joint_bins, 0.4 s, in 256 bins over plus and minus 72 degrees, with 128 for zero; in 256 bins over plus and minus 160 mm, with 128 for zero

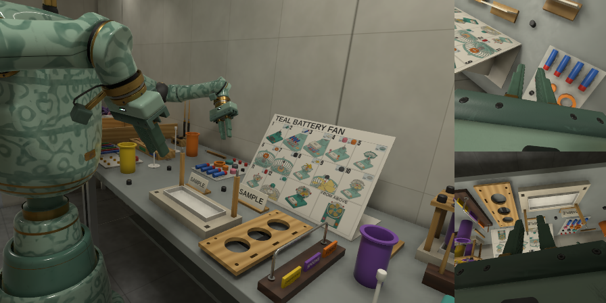R joints 75 77 -64 128 114 -79 17, 425 -253 244, 28 41 -87, -82 58 1, 23. L joints 53 53 -39 89 117 -94 105, 541 288 166, 20 -52 -83, -77 44 -47, 20. Torso joints 336. Base. Camera 578 -788 395, -3 96 -26, 100 5 7

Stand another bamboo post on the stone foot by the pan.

128 128 128 128 128 128 128 53 123 142 131 121 142 131 138 45 128 128 128 128
